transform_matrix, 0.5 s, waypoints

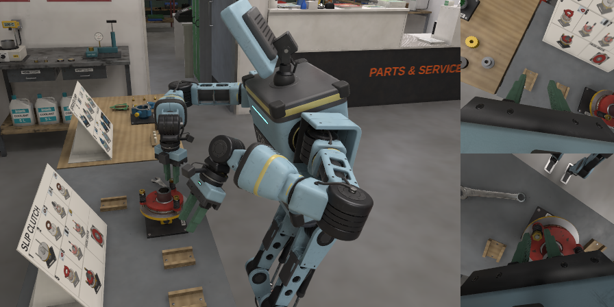R 423 -63 142, 0 0 -100, -68 74 0, 27. L 427 360 254, 51 11 -86, 20 -98 0, 45. Base. Camera 536 1187 855, -23 -87 -44, -97 24 2
right matrix: -0.737 -0.676 -0.001 0.423 -0.676 0.737 -0.005 -0.063 0.004 -0.003 -1.000 0.142; gripper: 0.027
left matrix: 0.838 0.205 0.506 0.427 0.175 -0.979 0.106 0.360 0.516 0.000 -0.856 0.254; gripper: 0.045
base: 0.000 0.000 0.000

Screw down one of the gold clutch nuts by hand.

right matrix: -0.750 -0.662 -0.001 0.423 -0.662 0.750 -0.005 -0.063 0.004 -0.003 -1.000 0.142; gripper: 0.013
